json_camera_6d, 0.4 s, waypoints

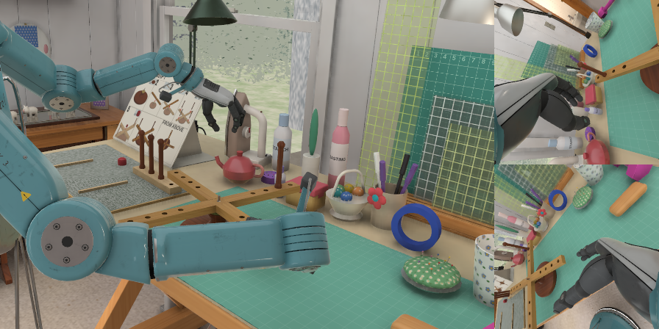R 51 128 879, -51 -8 86, 69 55 46, 96, tips 15 -12 123, 21 106 124, 4 106 125. L -56 -99 1338, 17 76 62, -97 3 23, 34, tips 15 -22 125, 24 -70 125, 6 -71 126. Base. Camera 573, 5 -95 -32
{"right": {"position": [0.051, 0.128, 0.879], "rotation": [0.513, -0.828, 0.224, 0.692, 0.554, 0.463], "gripper": 0.096, "thumb": [0.015, -0.012, 0.123], "index": [0.021, 0.106, 0.124], "middle": [0.004, 0.106, 0.125]}, "left": {"position": [-0.056, -0.099, 1.338], "rotation": [-0.152, 0.645, -0.749, -0.974, 0.033, 0.226], "gripper": 0.034, "thumb": [0.015, -0.022, 0.125], "index": [0.024, -0.070, 0.125], "middle": [0.006, -0.071, 0.126]}, "base": [0.000, 0.000, 0.000]}

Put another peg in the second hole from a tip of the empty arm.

{"right": {"position": [0.050, 0.128, 0.879], "rotation": [0.513, -0.828, 0.225, 0.692, 0.554, 0.463], "gripper": 0.096, "thumb": [0.015, -0.012, 0.123], "index": [0.021, 0.106, 0.124], "middle": [0.004, 0.106, 0.125]}, "left": {"position": [-0.181, -0.107, 1.418], "rotation": [-0.228, 0.623, -0.748, -0.951, 0.023, 0.309], "gripper": 0.034, "thumb": [0.015, -0.022, 0.125], "index": [0.024, -0.070, 0.125], "middle": [0.006, -0.071, 0.126]}, "base": [0.000, 0.000, 0.000]}
